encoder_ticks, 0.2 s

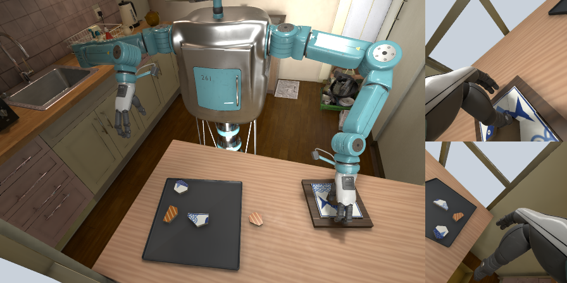R joints 94 59 -77 134 64 -89 73, 421 -211 293, 0 0 -100, 100 0 0, 96, tips 15 -12 123, 21 106 124, 4 106 125. L joints 84 80 -114 99 -143 31 -113, 454 481 55, 4 2 -100, -98 -20 -4, 63, tips 15 -8 125, 21 -85 125, 4 -86 126. Torso joints 408. Base. Camera 884 254 765, -65 -26 -71, -28 95 -10
3123,2717,1170,3568,2779,1034,2876,96,15,-12,123,21,106,124,4,106,125,2999,2956,747,3177,424,2396,768,63,15,-8,125,21,-85,125,4,-86,126,408,0,0,2048

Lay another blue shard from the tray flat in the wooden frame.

3119,2718,1168,3568,2775,1037,2877,96,15,-12,123,21,106,124,4,106,125,3032,2915,736,3225,405,2480,835,63,15,-8,125,21,-85,125,4,-86,126,409,0,0,2048
